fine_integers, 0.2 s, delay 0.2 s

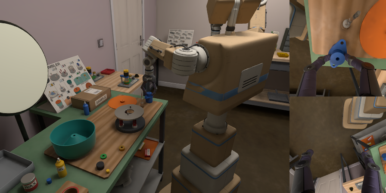R 317 -351 1156, 0 0 -100, 0 100 0, 126, tips 0 -74 146, 0 74 147. L 482 101 930, 0 1 -100, 81 59 0, 31, tips 0 24 145, 0 -24 146. Base. Camera -452 829 1495, 72 -53 -45, -60 -80 -1
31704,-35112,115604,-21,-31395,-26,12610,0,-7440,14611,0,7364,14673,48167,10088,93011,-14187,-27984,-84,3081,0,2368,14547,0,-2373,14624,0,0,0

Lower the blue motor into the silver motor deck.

31719,-35108,115602,-20,-31394,-32,12610,0,-7437,14613,0,7361,14675,47833,10798,98826,-14097,-28120,-77,1619,0,320,13797,0,778,13277,-1,3,0
